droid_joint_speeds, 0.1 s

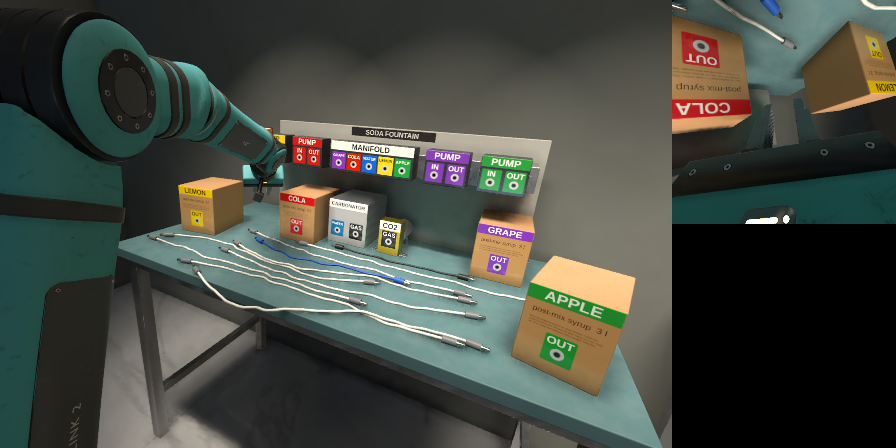R joints -10 13 92 36 30 -47, 920 221 956, 65 42 -63, -54 84 0, 26. Base. Camera 8 -289 1198, 91 27 -31, 30 -95 6

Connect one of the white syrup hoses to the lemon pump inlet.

[0.00, 0.43, -0.27, 0.63, 0.31, -0.92, 0.76, 0.000, 0.000, 0.00]
